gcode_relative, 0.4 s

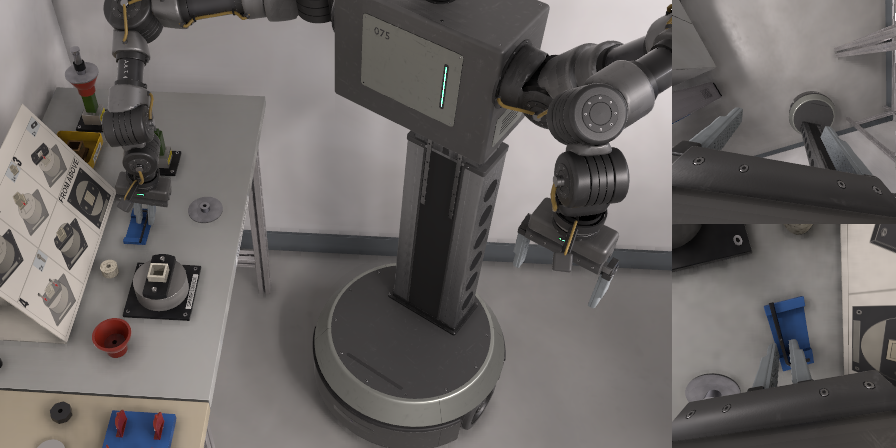R 468 -455 25, 7 -12 -99, 54 -83 14, 16. L 416 444 464, 0 0 -100, 0 -100 0, 110. Camera 1184 621 1413, -52 -39 -76, -60 80 0

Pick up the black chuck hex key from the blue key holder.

T1 G91 G1 X0.3 Y-0.3 Z-5.8
